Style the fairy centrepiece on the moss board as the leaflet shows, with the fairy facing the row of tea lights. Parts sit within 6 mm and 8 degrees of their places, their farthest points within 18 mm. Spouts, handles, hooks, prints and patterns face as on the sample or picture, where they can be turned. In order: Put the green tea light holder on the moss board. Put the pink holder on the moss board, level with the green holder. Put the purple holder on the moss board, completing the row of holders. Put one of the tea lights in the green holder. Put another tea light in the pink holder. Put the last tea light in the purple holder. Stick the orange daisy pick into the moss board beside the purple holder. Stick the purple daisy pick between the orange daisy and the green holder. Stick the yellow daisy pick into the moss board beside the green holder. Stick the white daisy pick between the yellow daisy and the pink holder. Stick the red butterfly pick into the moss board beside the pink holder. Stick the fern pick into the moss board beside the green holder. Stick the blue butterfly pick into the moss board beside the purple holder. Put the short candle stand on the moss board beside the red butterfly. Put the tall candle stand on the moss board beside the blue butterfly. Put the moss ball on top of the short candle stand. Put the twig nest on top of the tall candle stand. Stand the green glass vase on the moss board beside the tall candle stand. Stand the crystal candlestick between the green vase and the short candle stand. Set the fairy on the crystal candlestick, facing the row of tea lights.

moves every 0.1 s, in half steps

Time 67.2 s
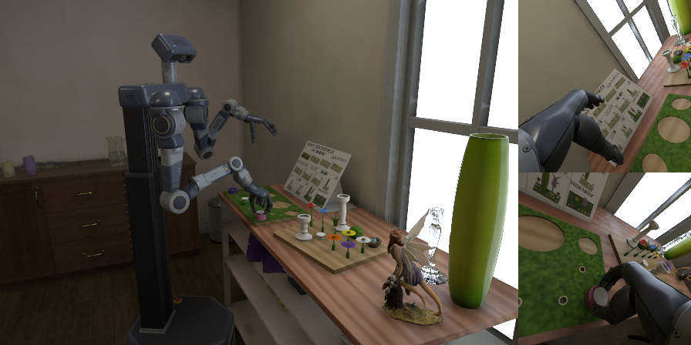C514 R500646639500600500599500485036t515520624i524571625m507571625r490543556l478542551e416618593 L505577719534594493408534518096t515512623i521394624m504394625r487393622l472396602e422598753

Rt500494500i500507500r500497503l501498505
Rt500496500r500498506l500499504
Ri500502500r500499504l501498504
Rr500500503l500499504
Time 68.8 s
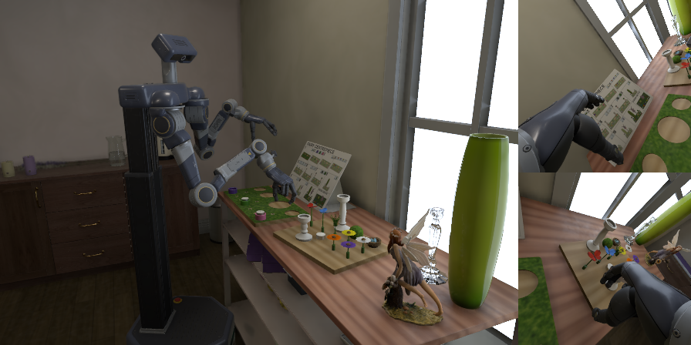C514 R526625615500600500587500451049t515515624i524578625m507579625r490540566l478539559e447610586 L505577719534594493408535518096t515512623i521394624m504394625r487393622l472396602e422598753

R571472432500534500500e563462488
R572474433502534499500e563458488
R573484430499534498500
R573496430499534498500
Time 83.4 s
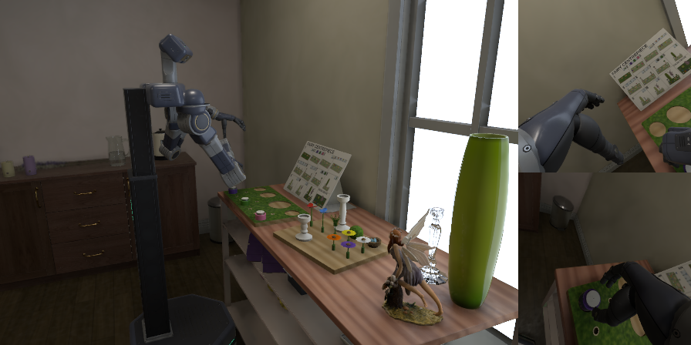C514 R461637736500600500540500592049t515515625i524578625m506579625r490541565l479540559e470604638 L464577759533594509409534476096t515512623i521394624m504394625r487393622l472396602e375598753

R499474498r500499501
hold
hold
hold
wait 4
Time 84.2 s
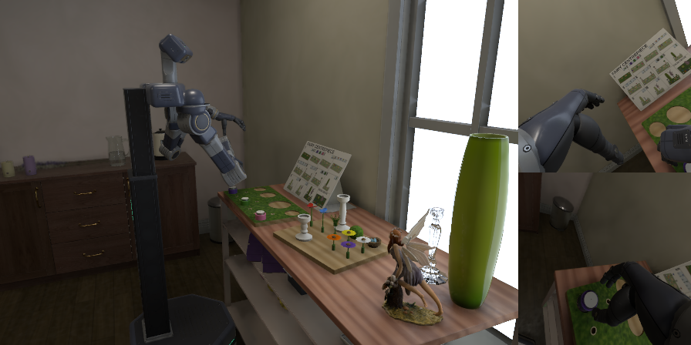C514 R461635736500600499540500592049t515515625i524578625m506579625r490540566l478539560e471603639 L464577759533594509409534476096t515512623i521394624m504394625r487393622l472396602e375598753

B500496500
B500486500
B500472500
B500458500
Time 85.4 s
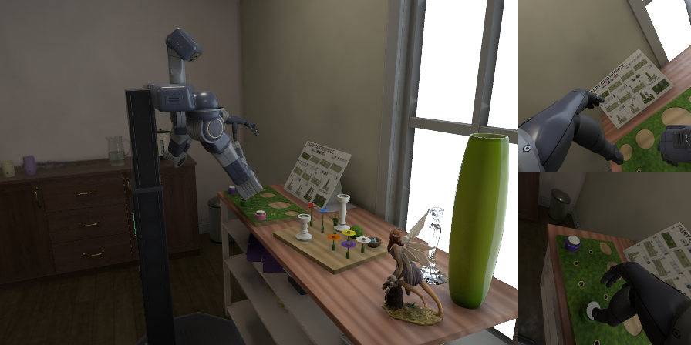C514 R479634693500600500540500592049t515515625i524578625m506579625r490540566l478539560e488603597 L482577715533594509409534476096t515512623i521394624m504394625r487393622l472396602e392598711

hold
hold
hold
hold
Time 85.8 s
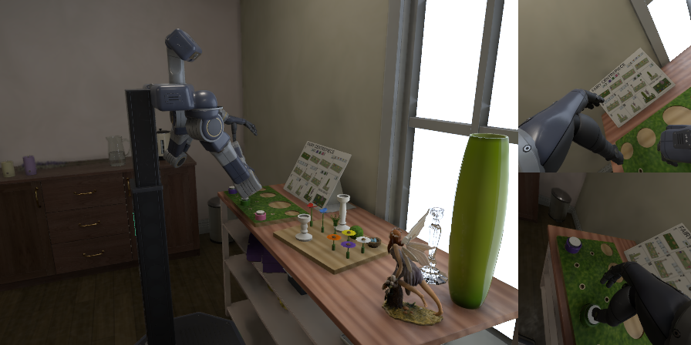C514 R478635695500600499540501592049t515515625i524578625m506579625r490540566l478539560e487603597 L481577718533594509409535476096t515512623i521394624m504394625r487393622l472396602e392598711

hold
hold
hold
hold
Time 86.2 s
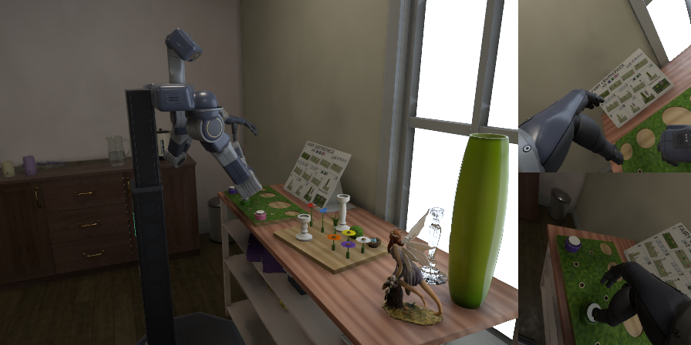C514 R478635694500600499540500592049t515515625i524578625m506579625r490540566l478539560e488603597 L481577717533594509409534476096t515512623i521394624m504394625r487393622l472396602e392598711

hold
hold
hold
hold
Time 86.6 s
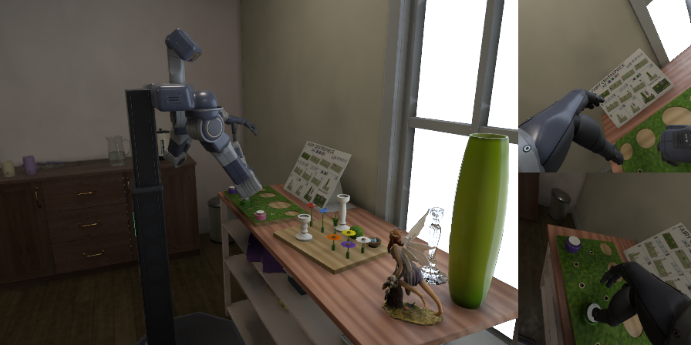C514 R478635694500600499540500592049t515515625i524578625m506579625r490540566l478539560e488603597 L481577717533594509409534476096t515512623i521394624m504394625r487393622l472396602e392598711

hold
hold
R512496486t500505500i500495500m500495500
R530494473
R546492461t500505500i500495500m500495500
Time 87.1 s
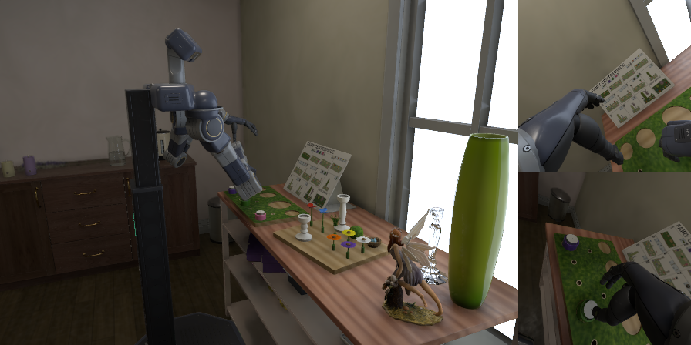C514 R481634692500600499540500592043t515518625i524575625m506575625r490540566l478539560e488604594 L481577717533594509409535476096t515512623i521394624m504394625r487393622l472396602e392598711

R558490451500498497500t500505500i500495500m500495500
R568488441499494496500t500505500i500495500m500495500
R576486435501492494500t500505500
R581486432501492492500t500504499r500500499
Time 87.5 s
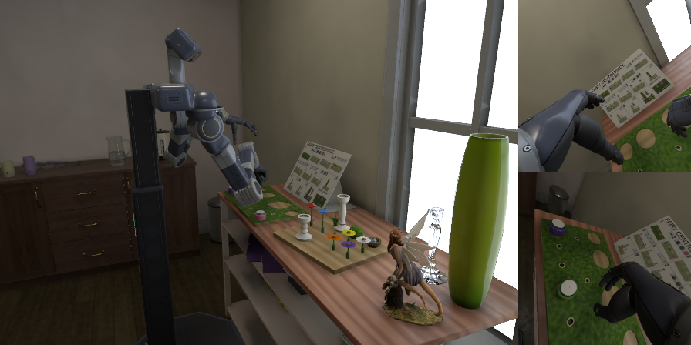C514 R496632680503600500537499593032t515523625i524569625m506570625r490540566l478539560e488608582 L481577717533594509409534476096t515512623i521394624m504394625r487393622l472396602e392598711

R580488430498492491500t500502500r500501500e501508444
R578488431498492491500e503504450
R580486433500490490500
R578486431501490492500
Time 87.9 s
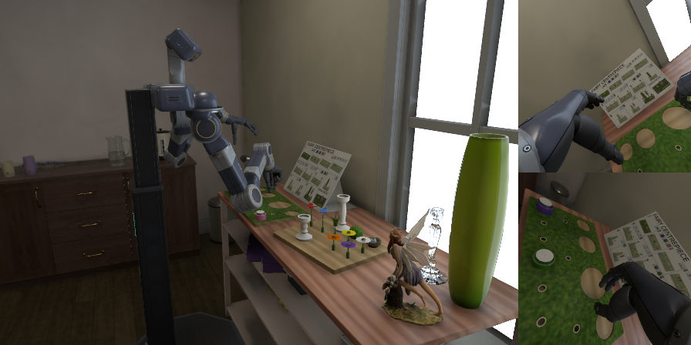C514 R515629665510600501530496595029t515525625i524569625m506569625r490541566l478539560e487610570 L481577717533594509409535476096t515512623i521394624m504394625r487393622l472396602e392598711

R577486430500490493500
R572486423498490491500
R569486418500490490500
R561486414500490490500
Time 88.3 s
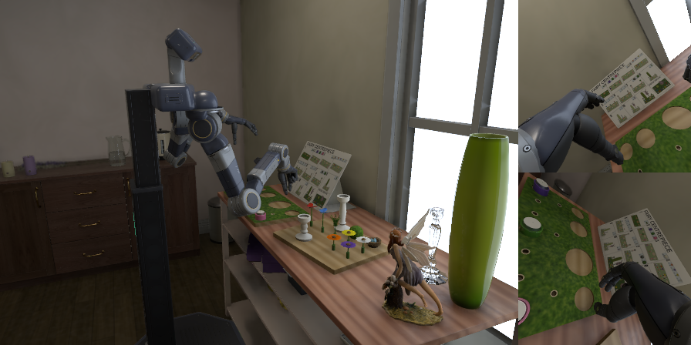C514 R532626649516599502523494597029t515525625i524569625m506569625r490541566l478539560e485610562 L481577717533594509409534476096t515512623i521394624m504394625r487393622l472396602e392598711

R554486409500490490500
R546486405500490493500e485500464
R538486401500492493500e485500464
R532486399498492491500
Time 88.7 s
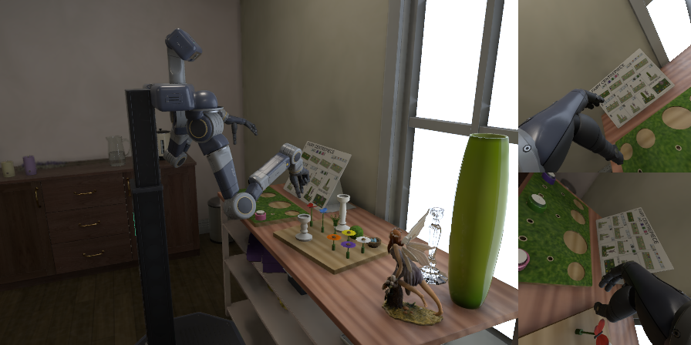C514 R543623629522597504515493599029t515525625i524569625m506569625r490541566l478539560e481611554 L481577717533594509409535476096t515512623i521394624m504394625r487393622l472396602e392598711

R523486398498490491500
R516486395500490490500
R510488393501490492500
R505488394500490493500
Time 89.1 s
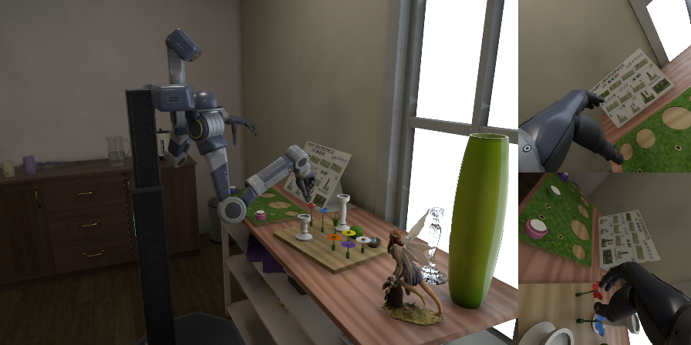C514 R547620606529595506508491599029t515525625i524569625m506569625r490541566l478539560e475612549 L481577716533594509409534476096t515512623i521394624m504394625r487393622l472396602e392598711

R504488392498490491500
R504488392498490491500
R504490392500490493500e493490468
R505494394500490493500e495488466
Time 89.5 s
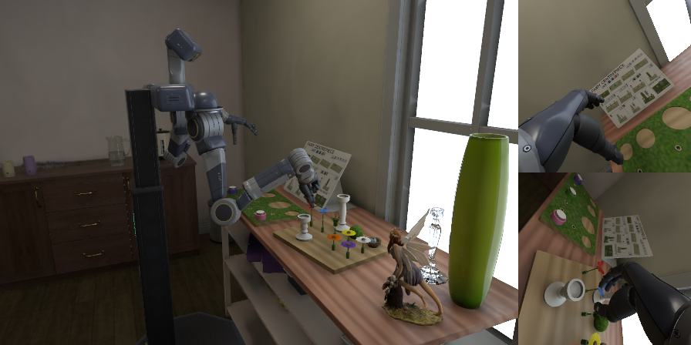C514 R549617582535593509499491600029t515525625i524569625m506569625r490541566l478539560e471611544 L481577716533594509409534476096t515512623i521394624m504394625r487393622l472396602e392598711

R504500395500492493500e494488469
R503516398500492493500
R504536405500492493500
R503564438498494494500
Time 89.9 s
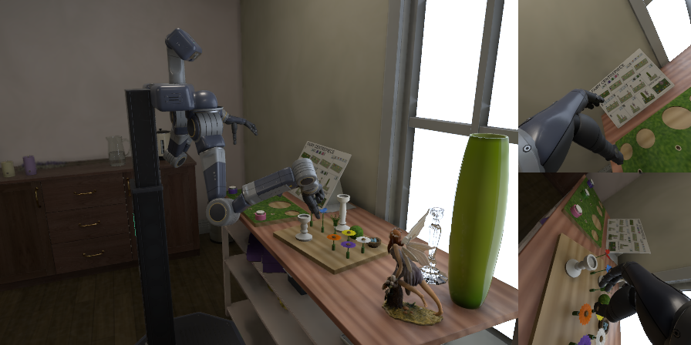C514 R550621560540591512492490599029t515525625i524569625m506569625r490541566l478539560e469610539 L481577716533594509409535476096t515512623i521394624m504394625r487393622l472396602e392598711

R506586471498496497500
R512588493499498498500
R518572504
R522550509
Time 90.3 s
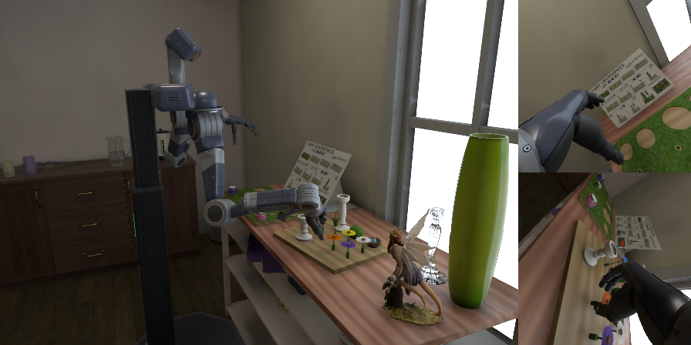C514 R553639556541590512490491599029t515525625i524569625m506569625r490541566l478539560e467611542 L481577716533594509409534476096t515512623i521394624m504394625r487393622l472396602e392598711

R520532507
R515518504
R508508501
R504502502
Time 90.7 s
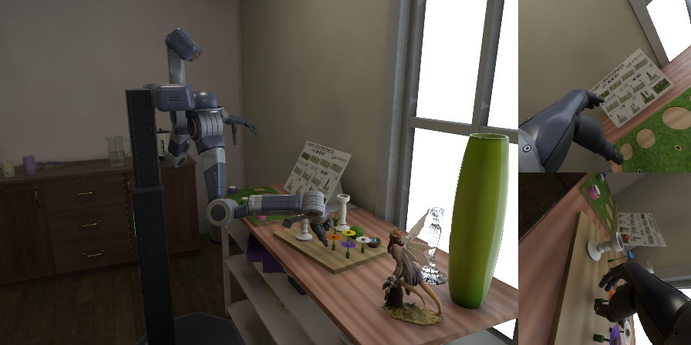C514 R557644557541591512490491599029t515525625i524569625m506569625r490541566l478539560e470611541 L481577716533594509409534476096t515512623i521394624m504394625r487393622l472396602e392598711

hold
hold
hold
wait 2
R497498500
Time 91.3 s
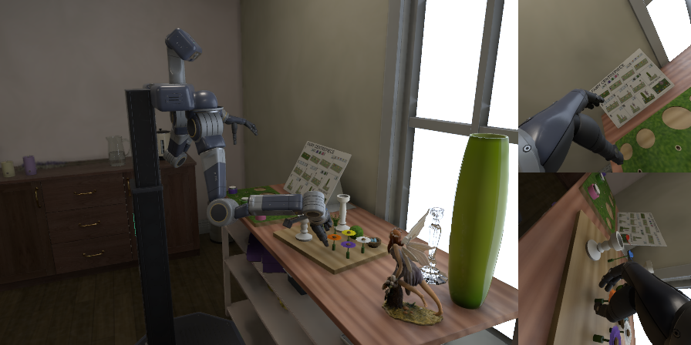C514 R557645558541590512490491599029t515525625i524569625m506569625r490541566l478539560e470611541 L481577716533594509409534476096t515512623i521394624m504394625r487393622l472396602e392598711

hold
hold
R505504504
R515512506
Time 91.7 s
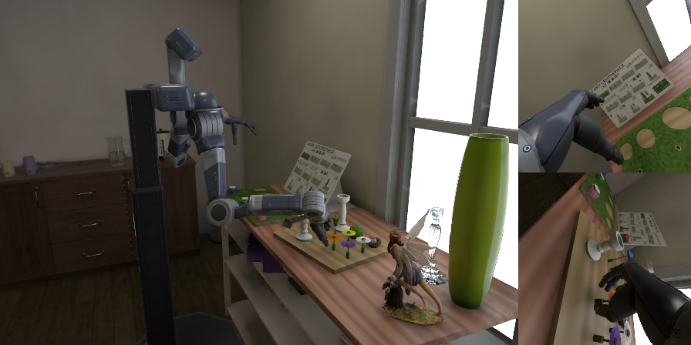C514 R557645558541591512490491599029t515525625i524569625m506569625r490541566l478539560e470611541 L481577716533594509409534476096t515512623i521394624m504394625r487393622l472396602e392598711

R520516507
R523516508
R525518506
R522518506
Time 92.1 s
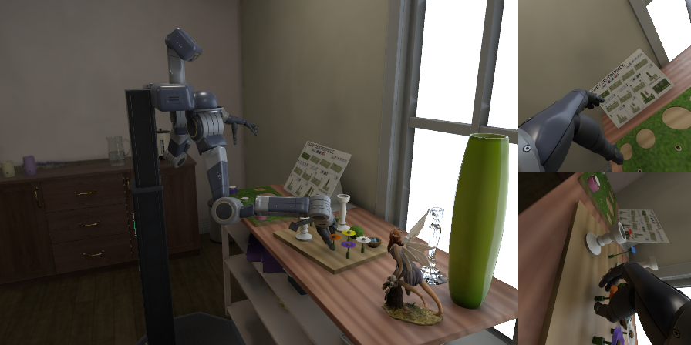C514 R563649560541591512490491599029t515525625i524569625m506569625r490541566l478539560e474609540 L481577716533594509409534476096t515512623i521394624m504394625r487393622l472396602e392598711

R516512505
R511508504
hold
R500500500
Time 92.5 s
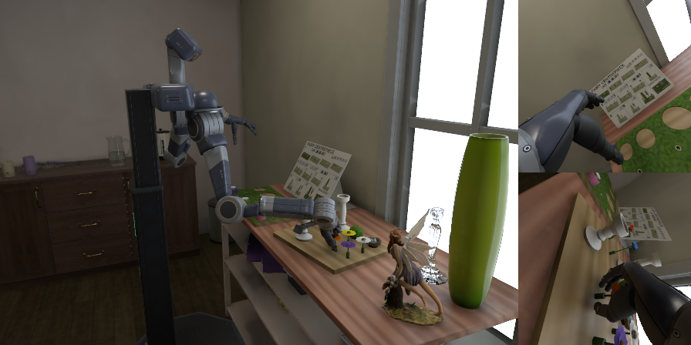C514 R566651561541591512490491599029t515525625i524569625m506569625r490541566l478539560e477608540 L481577716533594509409534476096t515512623i521394624m504394625r487393622l472396602e392598711

Rr500499500
hold
Rt500505500i500496500m500496500
Rt500506500i500495500m500495500
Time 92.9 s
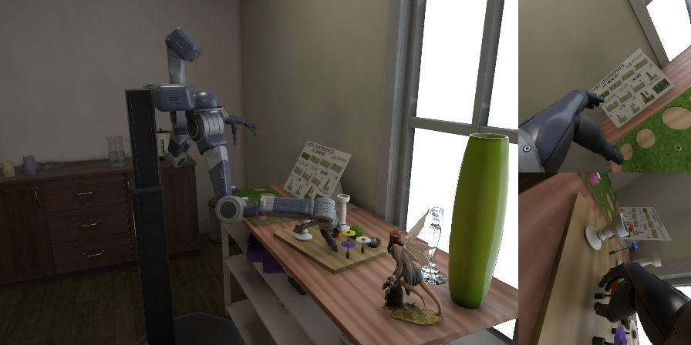C514 R566651561541590512490491599028t515526625i524568625m506568625r490540566l478539560e477608540 L481577716533594509409534476096t515512623i521394624m504394625r487393622l472396602e392598711

Ri500495500
Rt500505500i500495500m500495500
Rt499505500i500495500m500495500
Rt499505500i500495500m500495500
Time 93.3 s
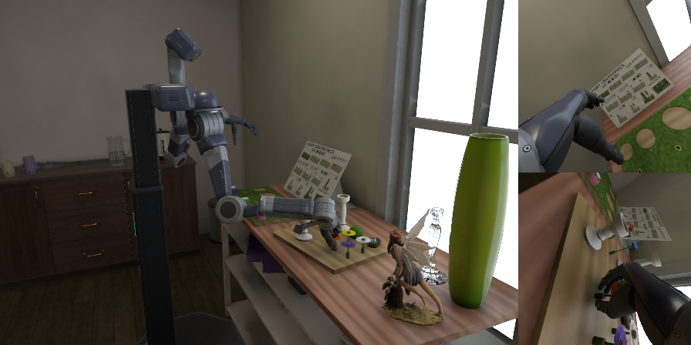C514 R566651561541590512490491599014t515533625i524562626m506562625r490540566l478539560e477608540 L481577716533594509409534476096t515512623i521394624m504394625r487393622l472396602e392598711

Rt500505500i500494500m500495500
Rt500501500i500494500m500495500
Rt500500499i500494500m500495500
Ri500495500m500495500
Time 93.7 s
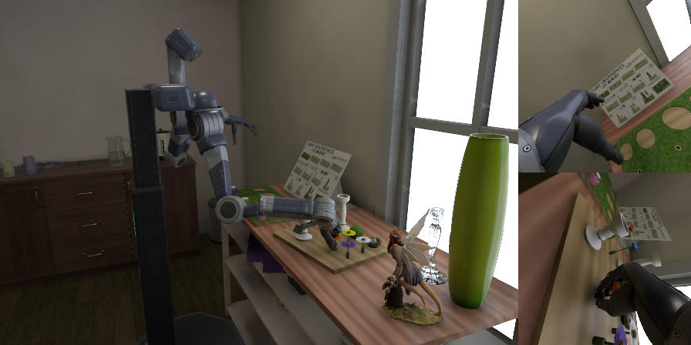C514 R566651561541590512490491599007t515534625i524556626m506556625r490540566l478539560e477608540 L481577716533594509409534476096t515512623i521394624m504394625r487393622l472396602e392598711

Ri500500499m500495499
Rt501507499i499497499m500499499
Rt501515496i498494498m500497498r500501498l501501498
Rt502520494i498491497m500495497r500500497
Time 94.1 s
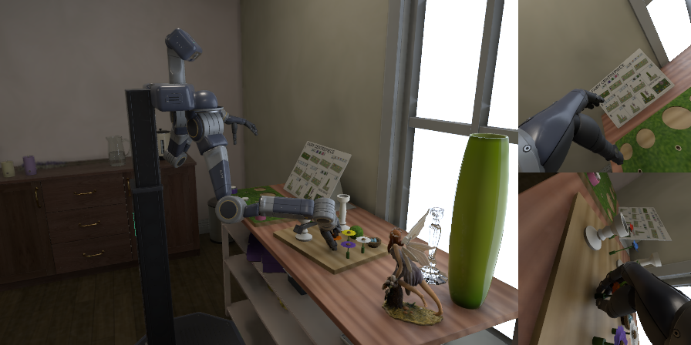C514 R566651561541590512490491599005t515535625i524555626m506554625r490540566l478539559e477608540 L481577716533594509409534476096t515512623i521394624m504394625r487393622l472396602e392598711

R499496498t501515495i498492497m500495497l501501497
R497488500r500500497e500496490
R497478500t502513496r500500497l500500498e502496489
R497466500l500500498
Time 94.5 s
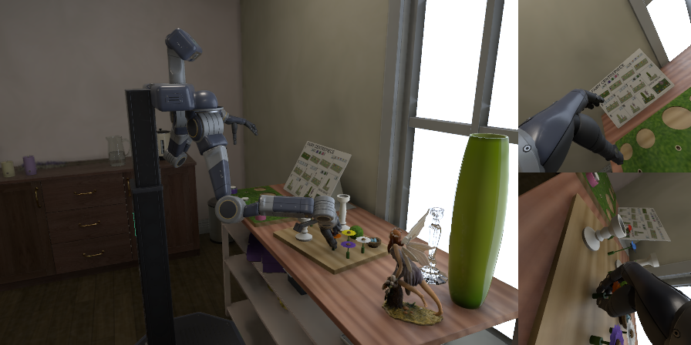C514 R566649561541590512490492599004t514536624i524554626m506554625r491540562l479540556e476608539 L481577716533594509409534476096t515512623i521394624m504394625r487393622l472396602e392598711

R498452501r500500497l500500498
R500436500
R499422498r500500497l500501498
R496408501
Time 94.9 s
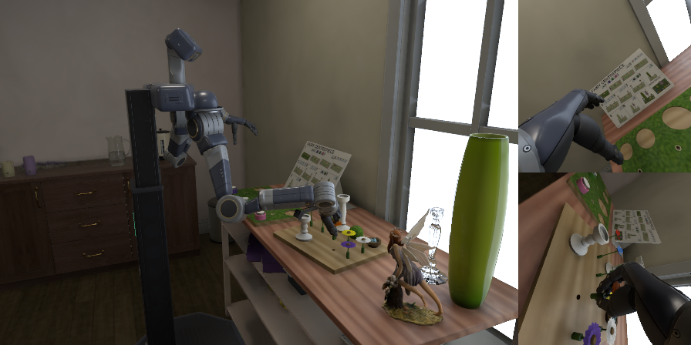C514 R566635561541590512490492599004t515536624i524554626m506554625r491540559l479540554e478606537 L481577716533594509409534476096t515512623i521394624m504394625r487393622l472396602e392598711

R495398506
R488396517500498500500t502514495r499501498l500501498
R480400527t502513496e520480480
R469416548500498500500t502514495
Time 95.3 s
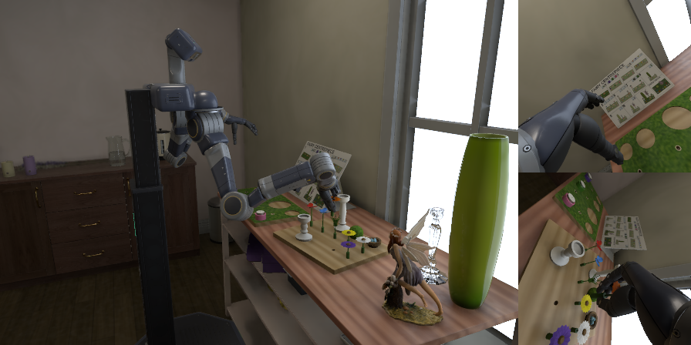C514 R564613564541590512490492599004t515536624i524554626m506554625r490541557l478541552e482602533 L481577716533594509409534476096t515512623i521394624m504394625r487393622l472396602e392598711

R456434565501496502500t503516495i498490496m499494497r500502499
R450458580t503518494m499493497
R445482586500496500500t503518493i498489495m499492496
R442502589502494499500
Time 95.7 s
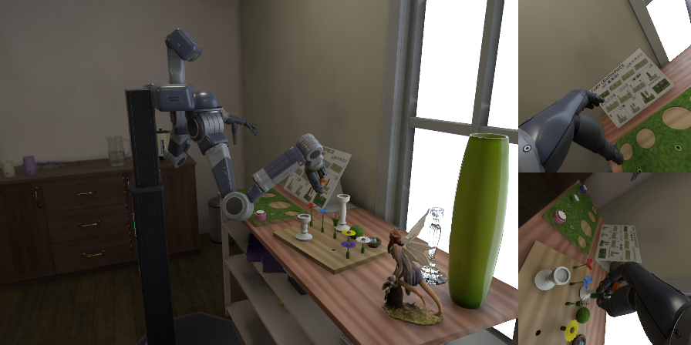C514 R553603581540591513487492599003t515536624i524554626m506554625r490542556l478542551e481605537 L481577716533594509409534476096t515512623i521394624m504394625r487393622l472396602e392598711

R442514589502494499500t503518493i497490496
R443520588500496500500e471526534
R445524586500496500500
R445524586500496500500
